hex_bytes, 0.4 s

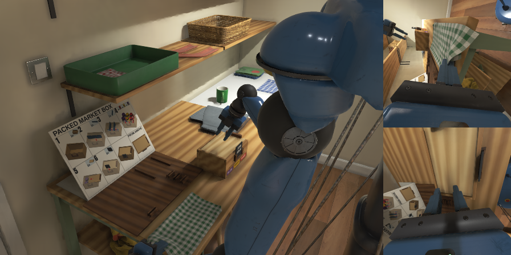R 134 644 1108, -35 91 21, 78 40 -47, 30. L -89 792 657, 48 37 79, -19 93 -32, 2. Base. Camera 815, 0 48 88, 100 0 0

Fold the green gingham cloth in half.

800800800800800800AEC8046538356217FF804FBA800800800
